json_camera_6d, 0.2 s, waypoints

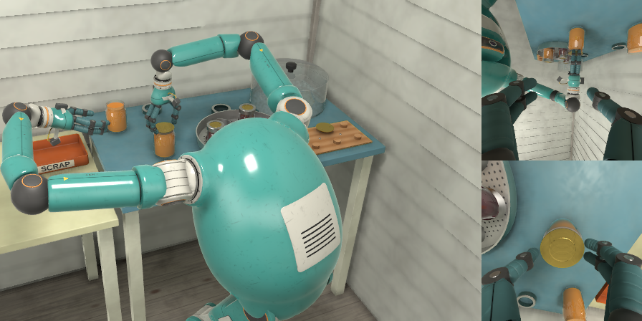R -262 -123 1870, -5 83 56, -70 37 -61, 69, tips 0 -44 145, 12 42 146, -12 42 147. L -424 -120 1612, 72 -1 70, -62 -45 64, 77, tips 0 48 145, 12 -46 146, -12 -47 146. Base. Camera 1058, 5 -83 -55
{"right": {"position": [-0.262, -0.123, 1.870], "rotation": [0.716, 0.421, -0.556, -0.696, 0.373, -0.614], "gripper": 0.069, "thumb": [0.000, -0.044, 0.145], "index": [0.012, 0.042, 0.146], "middle": [-0.012, 0.042, 0.147]}, "left": {"position": [-0.424, -0.120, 1.612], "rotation": [-0.312, 0.891, 0.331, -0.623, -0.455, 0.637], "gripper": 0.077, "thumb": [0.000, 0.048, 0.145], "index": [0.012, -0.046, 0.146], "middle": [-0.012, -0.047, 0.146]}, "base": [0.000, 0.000, 0.000]}

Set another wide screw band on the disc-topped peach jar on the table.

{"right": {"position": [-0.257, -0.143, 1.865], "rotation": [0.710, 0.424, -0.562, -0.702, 0.368, -0.610], "gripper": 0.084, "thumb": [0.000, -0.052, 0.145], "index": [0.012, 0.051, 0.146], "middle": [-0.012, 0.051, 0.147]}, "left": {"position": [-0.424, -0.120, 1.612], "rotation": [-0.312, 0.891, 0.331, -0.623, -0.455, 0.637], "gripper": 0.078, "thumb": [0.000, 0.049, 0.145], "index": [0.012, -0.046, 0.146], "middle": [-0.012, -0.047, 0.146]}, "base": [0.000, 0.000, 0.000]}
